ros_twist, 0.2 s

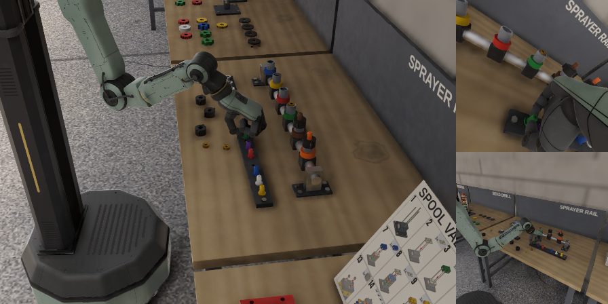R 586 -223 831, 0 0 -100, 98 -17 0, 0, tips 23 41 128, 25 68 131, 8 52 80, -13 49 72. Base. Camera 501 -1509 1685, 2 82 -58, 100 -3 -1

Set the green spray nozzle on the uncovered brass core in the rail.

twist: {linear: {x: 0.065, y: 0.017, z: 0.187}, angular: {x: 0.00, y: 0.00, z: 0.04}}
gripper: {position: 0.000}
thumb: {thumb_x: 0.000, thumb_y: 0.000, thumb_z: 0.000}
index: {index_x: 0.000, index_y: 0.000, index_z: 0.000}
middle: {middle_x: 0.000, middle_y: 0.000, middle_z: -0.006}
ring: {ring_x: 0.000, ring_y: 0.000, ring_z: -0.005}
cmd_vel: {linear: {x: 0.000, y: 0.000}, angular: {z: 0.00}}
